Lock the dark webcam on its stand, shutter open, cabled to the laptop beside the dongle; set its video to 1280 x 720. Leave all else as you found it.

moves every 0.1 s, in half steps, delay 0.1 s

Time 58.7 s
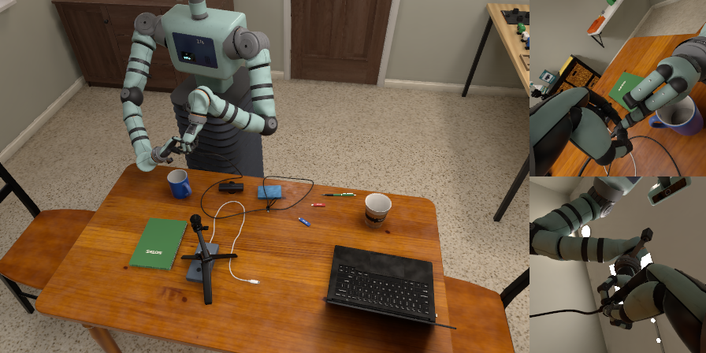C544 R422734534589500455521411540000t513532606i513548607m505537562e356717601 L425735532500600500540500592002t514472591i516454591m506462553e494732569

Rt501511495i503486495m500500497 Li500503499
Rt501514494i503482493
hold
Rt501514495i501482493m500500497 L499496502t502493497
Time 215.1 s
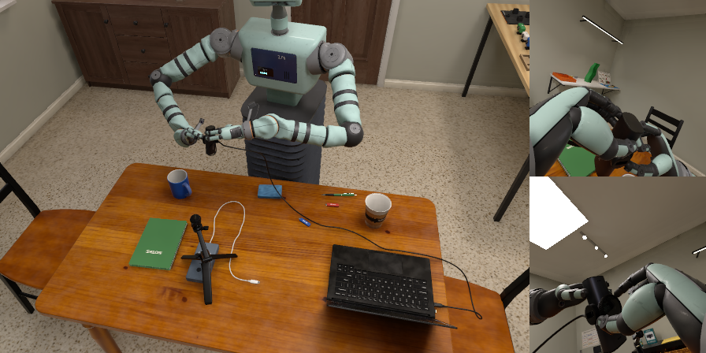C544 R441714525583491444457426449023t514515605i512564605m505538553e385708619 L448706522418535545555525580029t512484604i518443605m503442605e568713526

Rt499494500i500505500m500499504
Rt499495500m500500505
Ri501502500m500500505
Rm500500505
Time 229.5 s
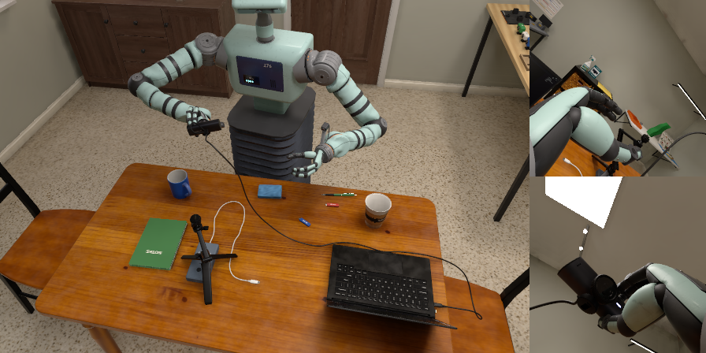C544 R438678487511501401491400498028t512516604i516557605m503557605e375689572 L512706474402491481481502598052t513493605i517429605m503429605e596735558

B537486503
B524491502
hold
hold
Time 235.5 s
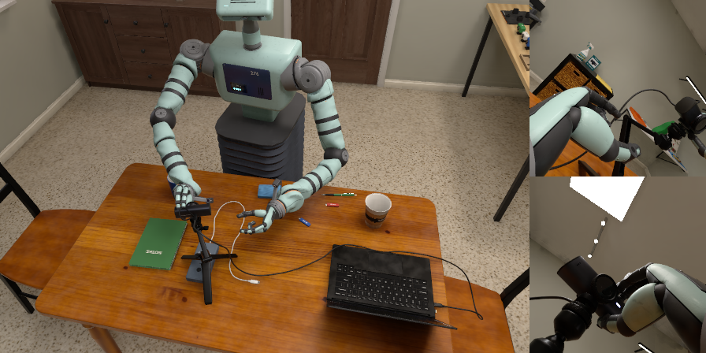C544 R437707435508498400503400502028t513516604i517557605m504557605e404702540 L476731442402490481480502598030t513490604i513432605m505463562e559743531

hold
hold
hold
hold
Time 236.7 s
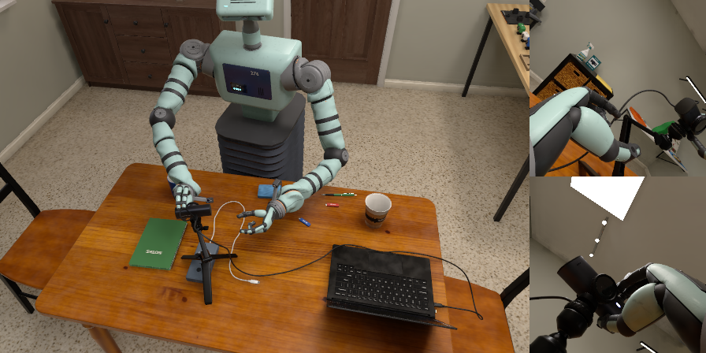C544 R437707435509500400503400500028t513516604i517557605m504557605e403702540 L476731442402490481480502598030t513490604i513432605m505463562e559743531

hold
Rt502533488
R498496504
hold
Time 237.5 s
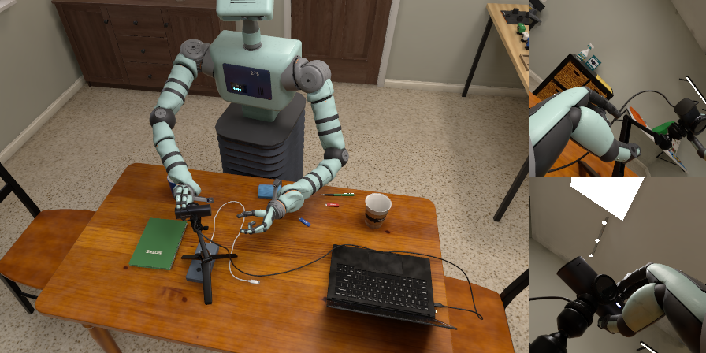C544 R437707435509500400503400501028t512516604i517557605m504557605e403703540 L476731442402490481480502598030t513490604i513432605m505463562e559743531

hold
hold
R497496505
R497498505499498497500
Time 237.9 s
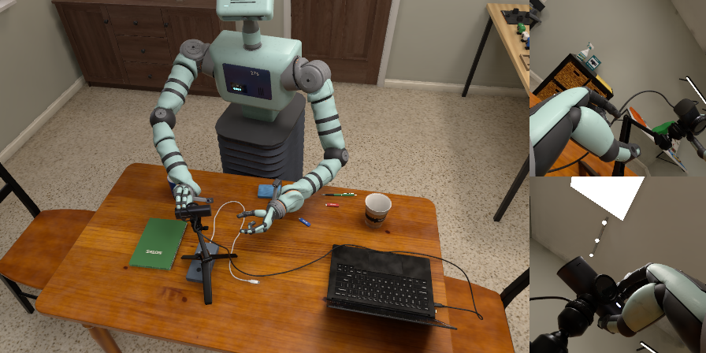C544 R437708435509500400503400500028t513516604i517557605m504557605e403703540 L476731442402490481480502598030t513490604i513432605m505463562e559743531

hold
R498498504499500497500
R498498504
hold
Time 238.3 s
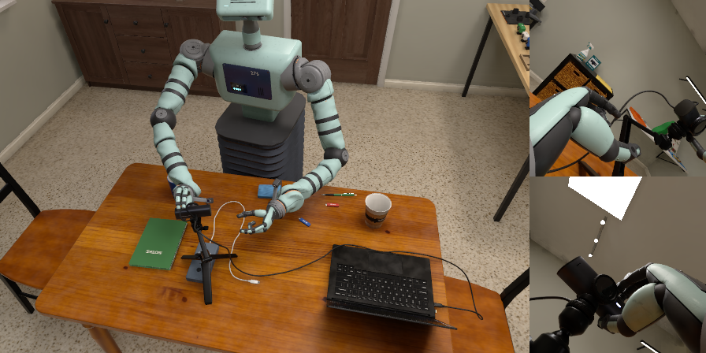C544 R437708435510499400502400501028t512516604i517557605m504557605e404703540 L476731442402490481480502598030t513490604i513432605m505463562e559743531

hold
R500496504
R500498504
R500498504500502500500
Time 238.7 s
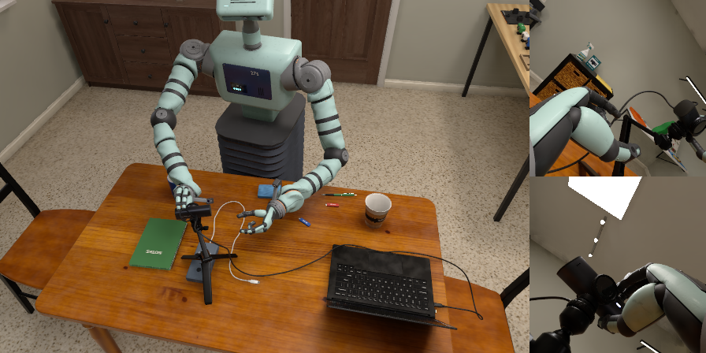C544 R437708435510499400501400501028t512516604i517557605m504557605e404703540 L476731442402490481480502598030t513490604i513432605m505463562e559743531

hold
R498498504
hold
hold
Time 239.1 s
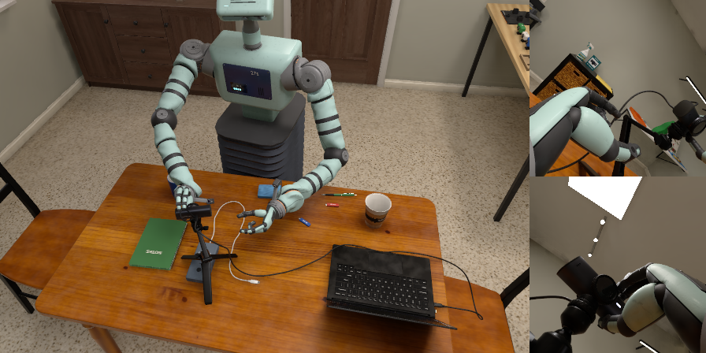C544 R437708435509499400502400501028t512516604i517557605m504557605e404704540 L476731442402490481480502598030t513490604i513432605m505463562e559743531

L485484504500494500500
L471472506502488501500
L466468506502486501500
L464468505500486500500
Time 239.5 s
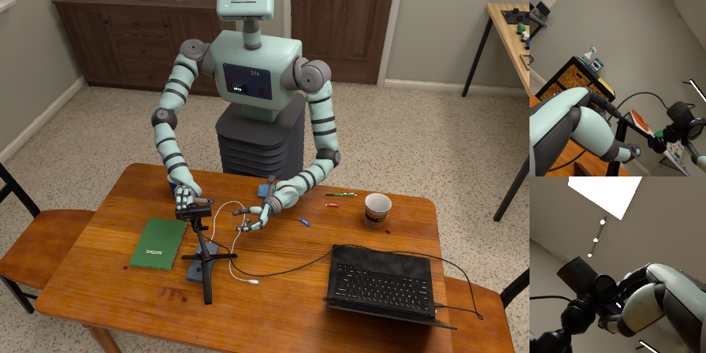C544 R437708435509499400502400501028t512516604i517557605m504557605e405704540 L472727443404490474474501597030t513490604i513432605m505463562e548748535

L465470504500484500500
L467470504500484500500
L467472504502486501500
L465474504502486501500e423496517
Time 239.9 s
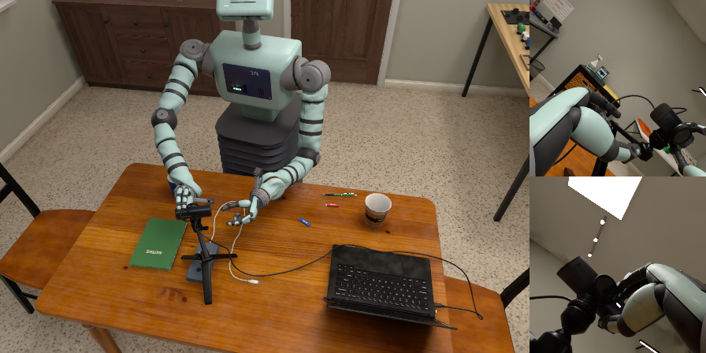C544 R437708435509499400502400501028t512516604i517557605m504557605e405704540 L464721443407490464464501593030t513490604i513432605m505463562e530751541

L461478497500488500500e433490506
L460484492499490502500e440486501
L459488489499490502500e444484498
L460492490500492500500e449482496
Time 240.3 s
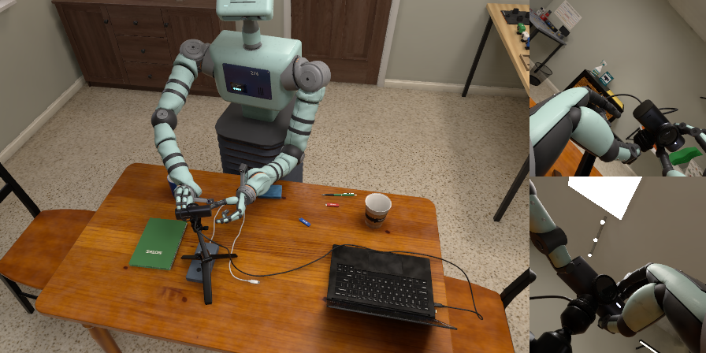C544 R437709435509499400502400501028t512516604i517557605m504557605e405704540 L455718440411490456455501589030t513490604i513432605m505464562e516748542

L461492488500494500500e459480489
L463492485e466480482
L465494486e474482479
Rt505533488 L470494488e481484480
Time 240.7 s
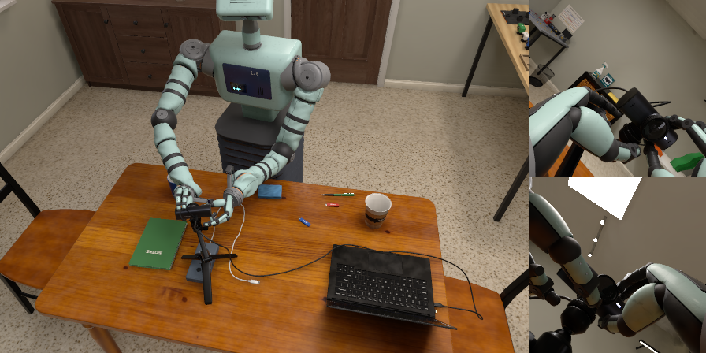C544 R437709435509499400502400501028t512516604i517557605m504557605e404704540 L447717437412490454454501589030t513490604i513432605m505463562e509744539

L483494494e491488487
Le496494494
hold
hold
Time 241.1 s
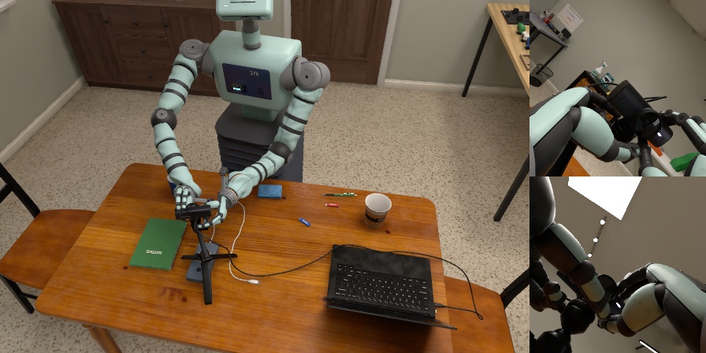C544 R437709435509499400502400501028t513516604i517557605m504557605e405704540 L445717436412490454454501589030t513490604i513432605m505464562e508743538

hold
hold
L502496501
hold
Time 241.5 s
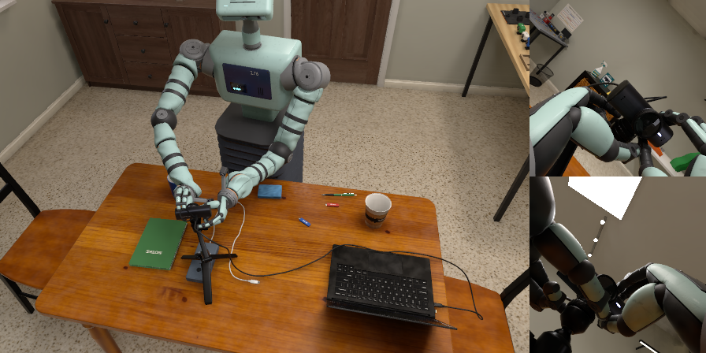C544 R437709435509499400502400501028t513516604i517557605m504557605e405704540 L445717436412490454454501589030t513490604i513432605m505463562e508743538

L502498501
hold
L501496503
hold
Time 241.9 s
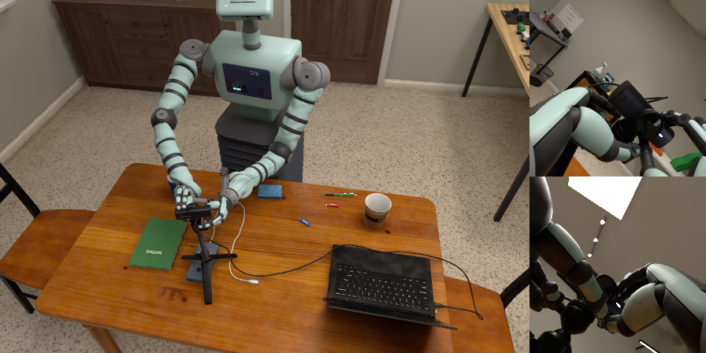C544 R437709435509499400502400501028t513516604i517557605m504557605e404704540 L445717435412490454454501589030t513490604i513432605m505464562e508743537

Lt500494500i500505500
hold
Li500505500
Lt500496500i500505500
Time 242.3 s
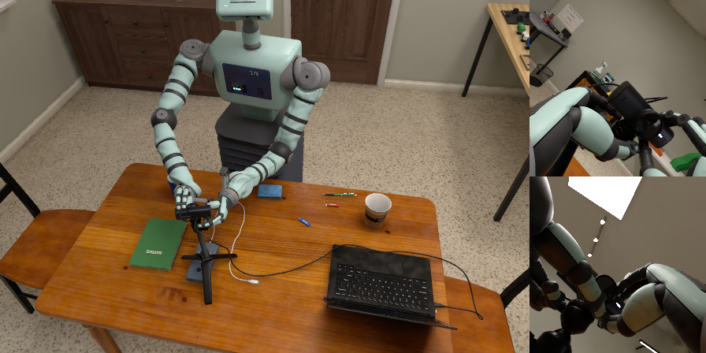C544 R437709435509499400502400501028t513516604i517557605m504557605e404704540 L445717436412490454454501589023t513485604i513436606m505464562e508743537

Lt500496500i500506500
Li500506500
Lt500501500i500506500
Lt500498499i500503499
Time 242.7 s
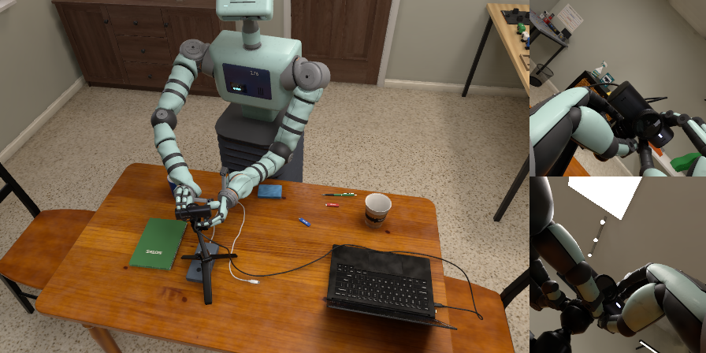C544 R437709435509499400502400501028t513516604i517557605m504557605e405704540 L445717436412490454454501589019t513484605i513441606m505464562e508743537

Lt500492499i501508498m500500499
Lt501486497i502512496m500500497
Lt501486497i502513496
Lt501486497i502514496m500500497
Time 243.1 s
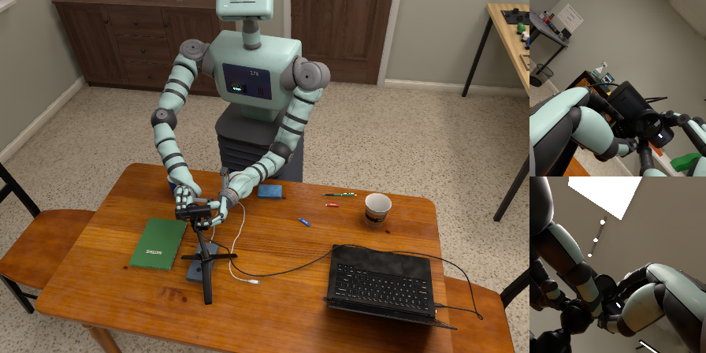C544 R437709435509499400502400501028t513516604i517557605m504557605e404704540 L445717435412490454454501589017t513482604i513443605m505463560e508743537

Lm500500497
hold
Lm500500497
L502496501500506500500
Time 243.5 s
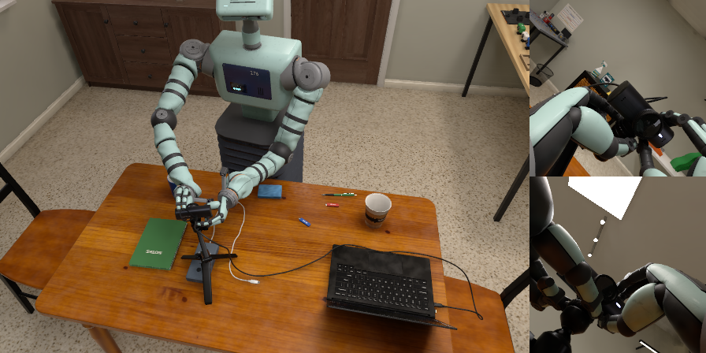C544 R437709435509499400502400501028t513516604i517557605m504557605e404704540 L445717435412490455454500589016t513482604i513443605m505463556e508743537

L502496501500516500500
L503496499500524500500m500500498
L503496499500526500500
L503496499500528500500
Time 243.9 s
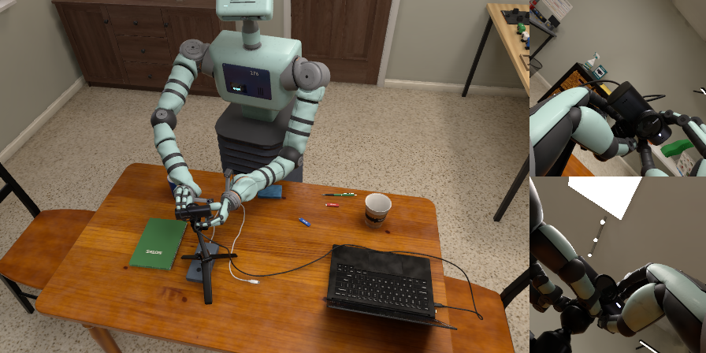C544 R437709435509499400502400501028t513516604i517557605m504557605e404704540 L445717435406490468467500595016t513482604i513443605m506463554e521743528

L503494499498528499500m500499499
L503496499500528500500
L501496498500528500500
L501494498499528497500
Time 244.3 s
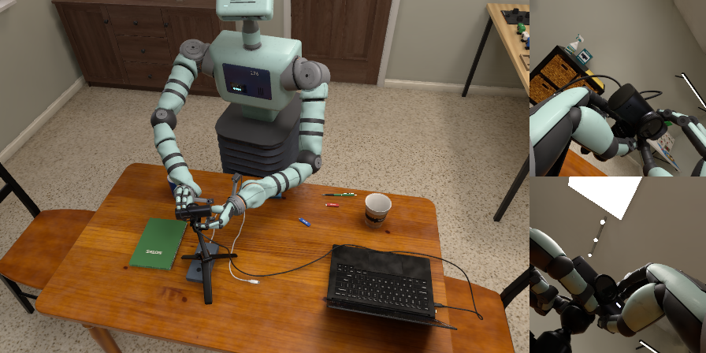C544 R437709435509499400502400501028t513516604i517557605m504557605e404704540 L445717435401490490490501599017t513482604i513443605m505462553e536735515

L500494500501528498500
L500496500500528500500
L500496500500528500500
L501496498499528497500
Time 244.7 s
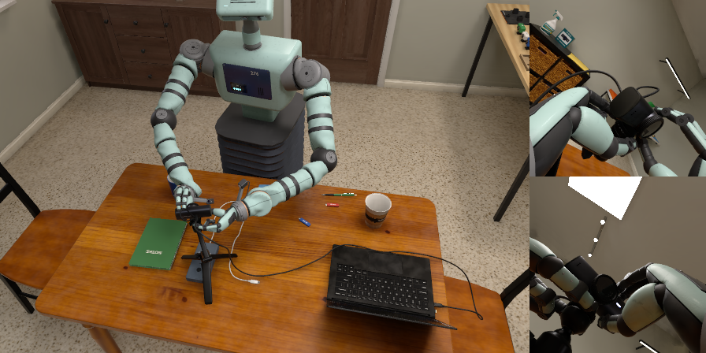C544 R437709435509499400502400501028t513516604i517557605m504557605e404704540 L445717435401489508508500600017t513482604i513443605m505462553e545720503

L501496498499528497500
L501494498501526498500
L498496499501526498500e474452475
L498496499498528499500
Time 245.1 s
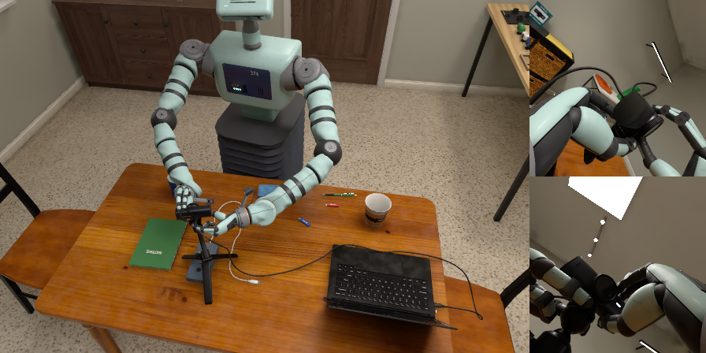C544 R437709435509499400502400501028t513516604i517557605m504557605e404704540 L446717434405490530530500595017t513482604i513443605m505462553e544707495

L498496499498528499500
L499494502501520498500
hold
L500496504500502500500t501493499i501507499
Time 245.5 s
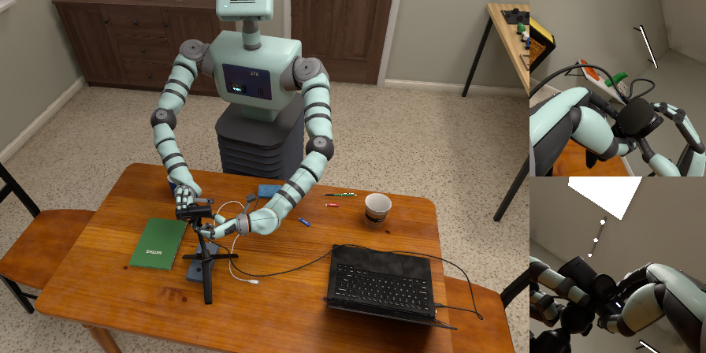C544 R437709435509499400502400501028t513516604i518557605m504557605e404704540 L446717434409490541541500591017t513482604i513443605m505462553e538702493

Lt501500500i500501500
L500496504t500501500i500499500
Lt500502500i500499500
Lt500502500i500499500
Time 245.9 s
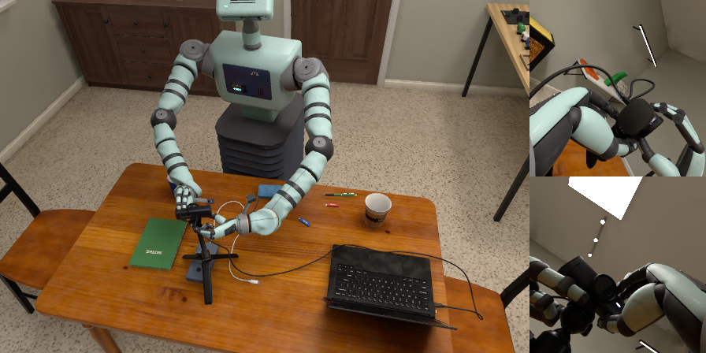C544 R437709435509499400502400501028t513516604i518557605m504557605e404704540 L446717434409490541541500591020t513483604i513440606m505462553e538702493

Lt500503500i500498500
Lt500505500i500492500m500501503
Lm500500505
Li500495500m500500505
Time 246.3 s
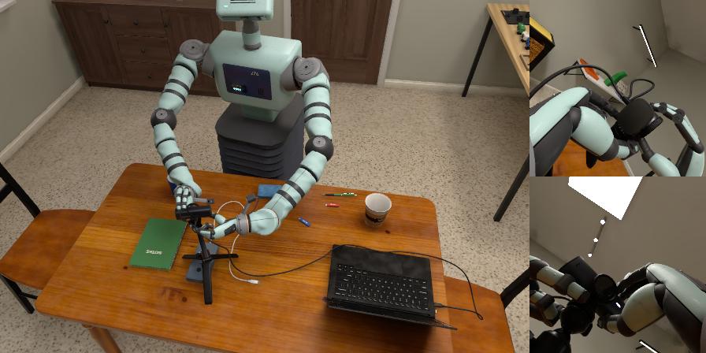C544 R437709435509499400502400501028t513516604i518557605m504557605e404704540 L446717434409490541541500591027t513488604i513434606m505463556e538702493

Lm500500505
Lm500501504
hold
Rt503533488m500489496 Lm500500502
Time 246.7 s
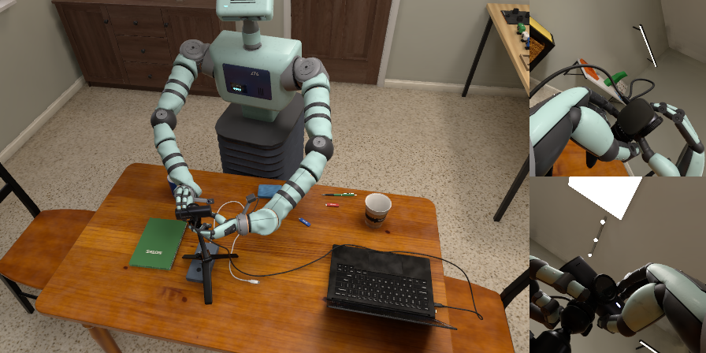C544 R437709435509499400502400501028t513516604i518557605m504557605e404704540 L446717434409490541541500591028t513489604i513432606m505464561e538702493

hold
hold
hold
hold
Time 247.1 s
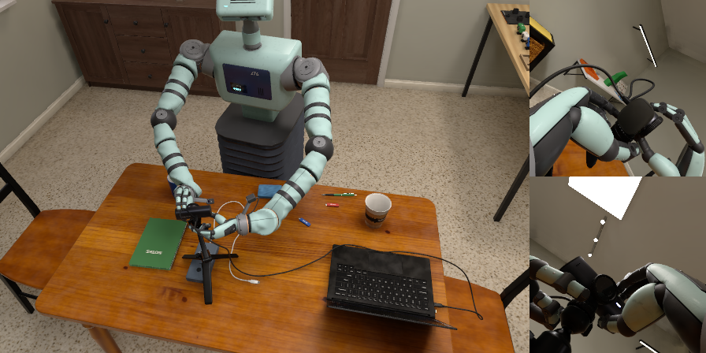C544 R437709435509499400502400501028t513516604i517557605m503557605e404704540 L446717434409490541541500591028t513489604i513432606m505463562e538702493

L499496506
hold
hold
L498494504
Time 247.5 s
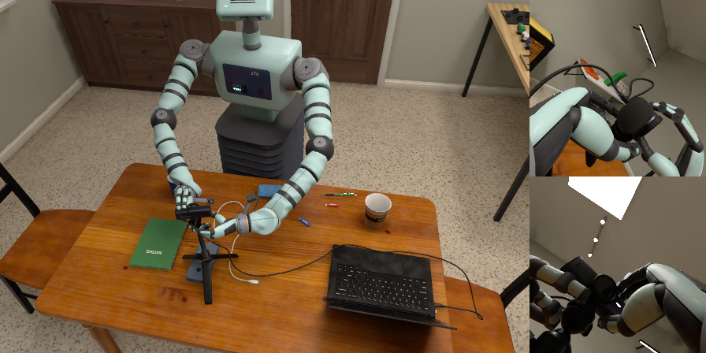C544 R437709435509499400502400501028t513516604i517557605m503557605e404704540 L446717435409490541541500591028t513489604i513432606m505463562e538702493

hold
L500496504500498500500
L499498506500486500500
L500498509498472499500
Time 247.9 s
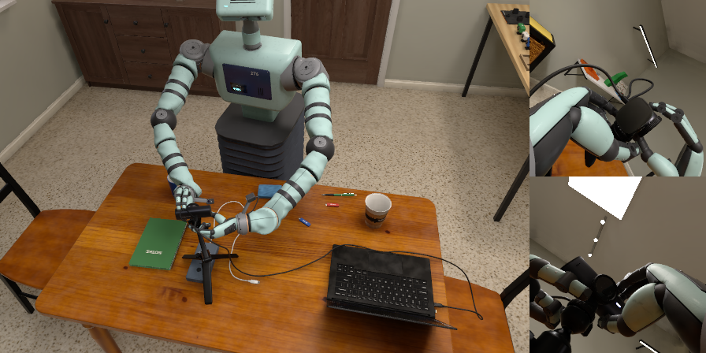C544 R437709435509499400502400501028t513516604i517557605m503557605e404704540 L445717435406490534534500594028t513489604i513432606m505463562e540703494

L502496510500466500500
L502494510499466502500
L498496510499466502500
L498496510500466500500
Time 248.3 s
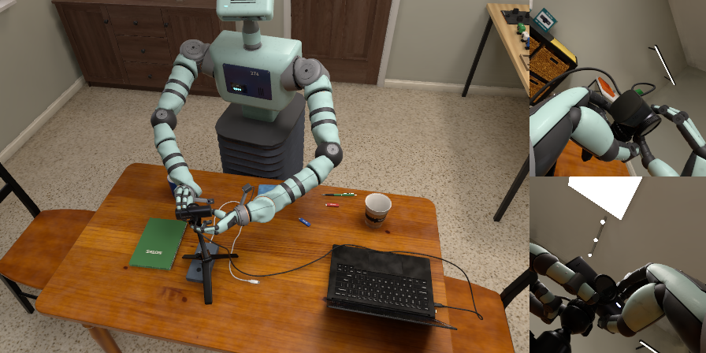C544 R437709435509499400502400501028t513516604i517557605m503557605e404704540 L445717435401490512512500599028t513489604i513432606m505463562e546717501

L498496508500466500500
L498498508499464502500
L498498508499464502500
L498498508499464502500
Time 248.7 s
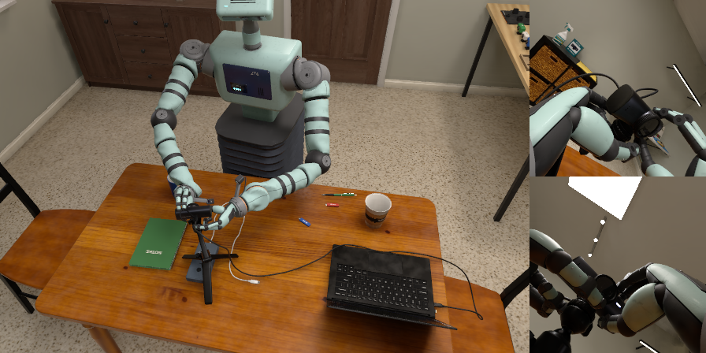C544 R437709435509499400502400501028t513516604i517557605m503557605e404704540 L446717436401491486486501599028t513489604i513432606m505463562e536736516

L497498507499464502500
L494498508499464502500
L494498508499464502500e390512579
L493498510500466500500e399496570
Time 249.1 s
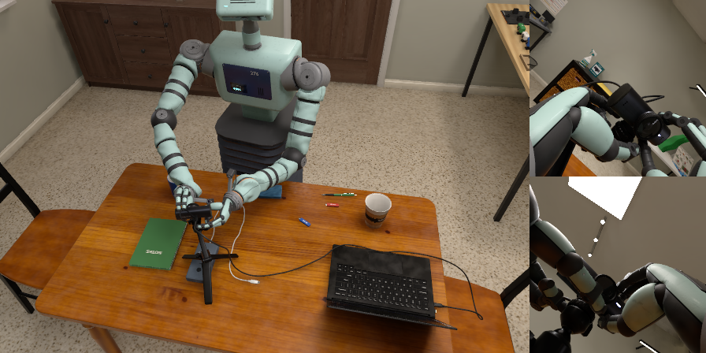C544 R437709435509499400502400501028t513516604i517557605m503557605e404704540 L446717435410490458458501591028t513489604i513432606m505463562e515744533

L494498508500478500500e433490544
hold
L496494505
hold
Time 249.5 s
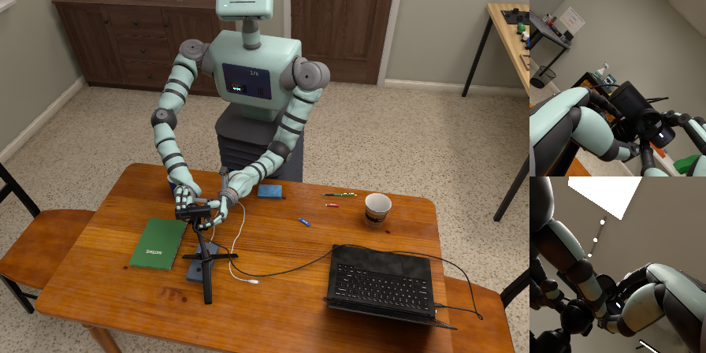C544 R437709435509499400502400501028t513516604i517557605m503557605e405704540 L446717436413491452452501588028t513489604i513432606m505463562e507743539

hold
Lt500497500i500503500
Lt500495500i500505500
Lt500495500i500505500
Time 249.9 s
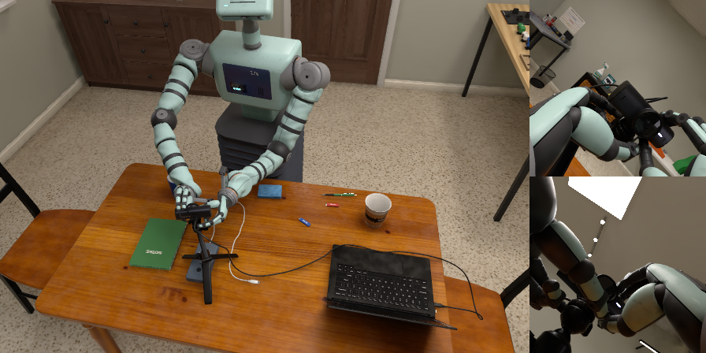C544 R437709435509499400502400501028t513516604i517557605m503557605e405704540 L445717436413490452452501588025t513487604i513435606m505463562e506743539

Lt500496500i500506500
Lt500496500i500506500
Lt500496500i500506500
Lt500496500i500501500
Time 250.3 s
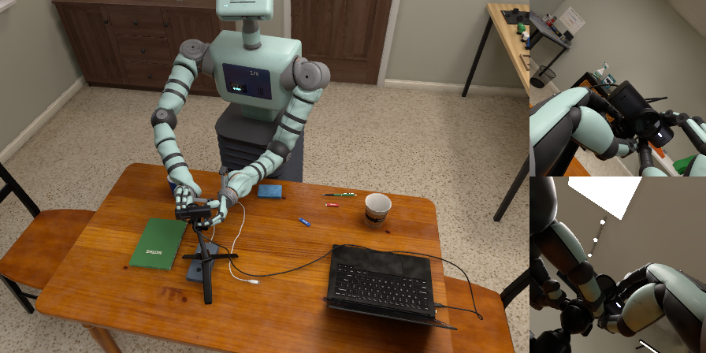C544 R437709435509499400502400501028t513516604i517557605m503557605e404704540 L445717436413490452452501588018t513482604i513440606m506463562e506743539

Lt500499500i500504499
Lt500494499i501510498m500500499
Lt501489497i502515496m500500497
Lt501487497i502516496
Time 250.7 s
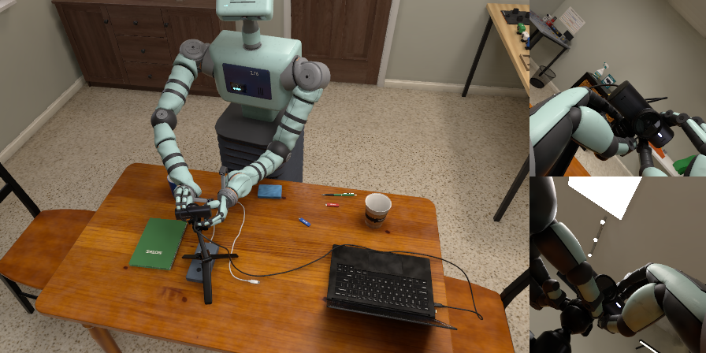C544 R437709435509499400502400501028t513516604i517557605m503557605e404704540 L446717436413490452452501588016t513481604i513441606m506463561e506743539

Lt501487497i502516496m500500497
Lm500500497
hold
Lt501487497m500500497
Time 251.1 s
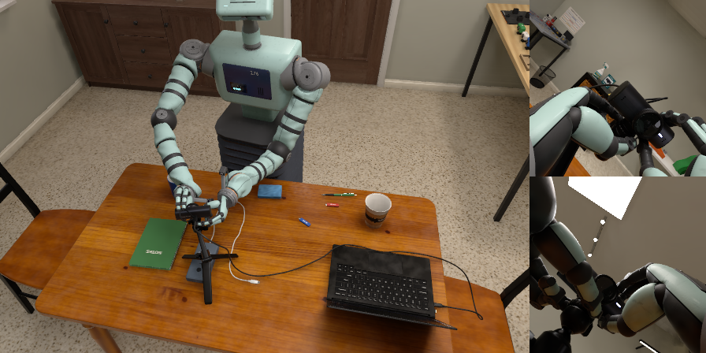C544 R437709435509499400502400501028t513516604i517557605m503557605e404704540 L446717436413490452452501588016t513481604i513442606m506463557e506743539

L499496502500502500500
L500494500499512502500
L500494500499522502500m500500498e576504443
L503496499500528500500
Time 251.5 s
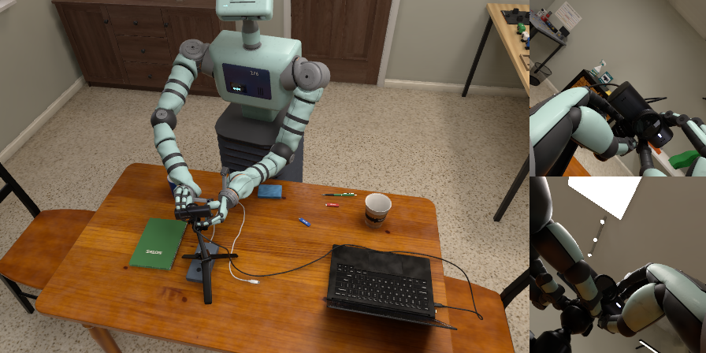C544 R437709435509499400501400501028t512516604i517557605m503557605e404704540 L445717436409490459459501591016t512481604i513442606m506463555e514743533

L504496500500528500500
L503496499500528500500m500499498
L501494498498530499500
L501494498499530497500
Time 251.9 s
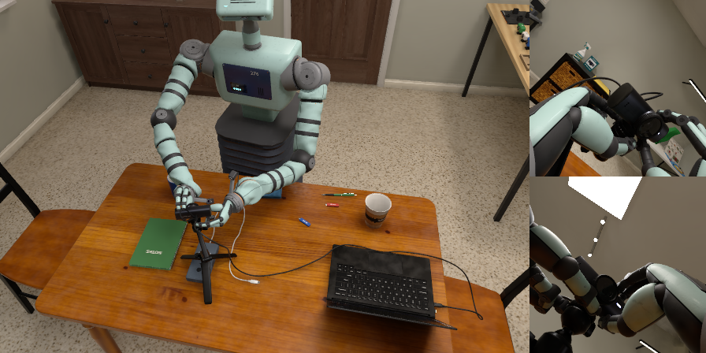C544 R437709435509499400502400501028t512516604i517557605m503557605e404704540 L445717436403490480479501598016t512481604i513442606m506462553e531739520

L501494498501528498500
L500494500500528500500
L500494500500528500500
L500496500500530500500
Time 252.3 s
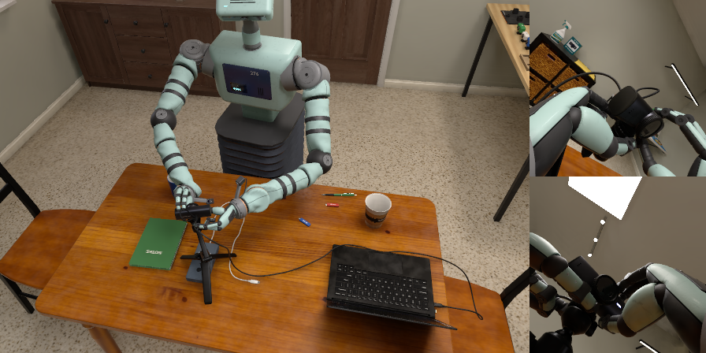C544 R437709435509499400502400501028t512516604i517557605m503557605e404704540 L445717435401490500500500600017t512481604i513442606m506462552e543727507

L500496500499530497500
L500494500499528497500
L500494500501528498500
L498496499500528500500
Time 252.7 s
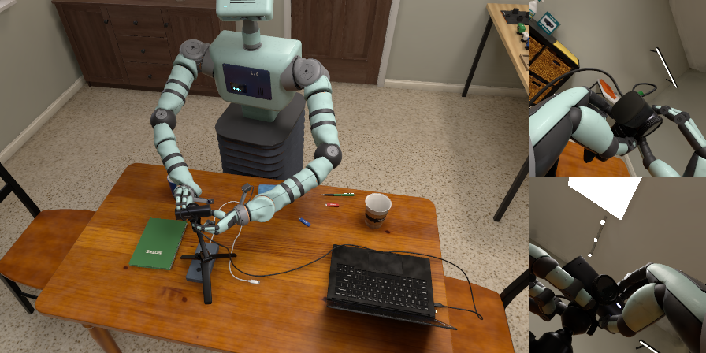C544 R437709435509499400502400501028t512516604i517557605m503557605e404704540 L446717435403490521521500598016t512481604i513442606m506462552e546711497

L498496499500528500500
L498494499499528497500
L497494501499526497500
L498496504501516498500
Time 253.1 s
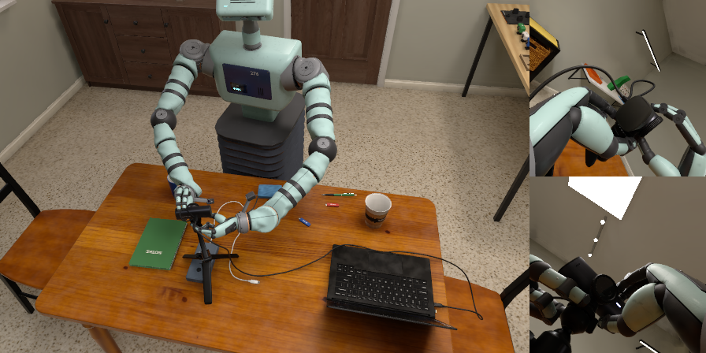C544 R437709435509499400502400501028t512516604i517557605m503557605e404704540 L446717434409490540541500591017t513481604i513442606m506462552e538702493

Lt501490498i501511497
Lt500497499i500504499
Lt500501500i500499500
Lt500501500i500499500
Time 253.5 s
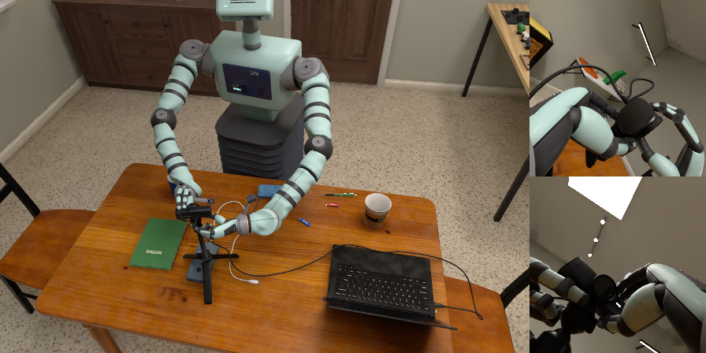C544 R437709435509499400502400501028t513516604i517557605m503557605e404704540 L446717434410491542542500591018t512482604i512441605m506462552e537701493

Lt500502500i500499500
Lt500503500i500498500
Lt500506500i500494500m500500502
Lt500506500i501492500m500501505
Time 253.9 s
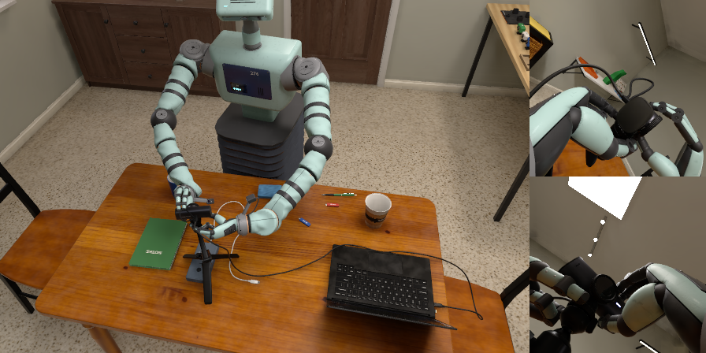C544 R437709435509499400502400501028t513516604i517557605m503557605e404704540 L446717435410491542543500590023t512485604i512437606m506462553e537701493

Lt500504500i500495500
Li500498500m500500505
Lm500500505
hold
